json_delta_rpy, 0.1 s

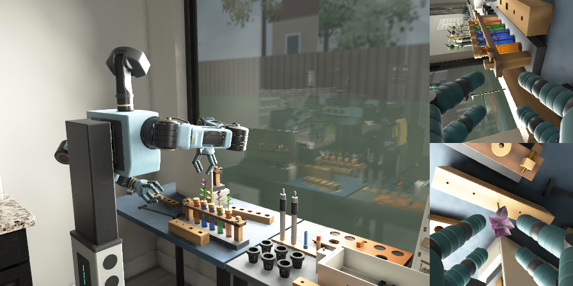R 440 -22 257, -2 7 -100, -46 89 7, 27, tips 19 -22 131, 19 22 131, -19 22 131, -19 -22 131. L 289 151 130, 30 -92 -25, 1 26 -97, 30, tips 19 23 131, 19 -23 131, -19 -23 131, -19 23 131. Base. Camera -636 -1184 673, 69 70 -18, 71 -71 -2

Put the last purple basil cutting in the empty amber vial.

{"right": {"position": {"x": 2.7, "y": 2.4, "z": -4.6}, "rotation": {"roll": -0.7, "pitch": 0.2, "yaw": -4.3}, "grip": 0.25}}
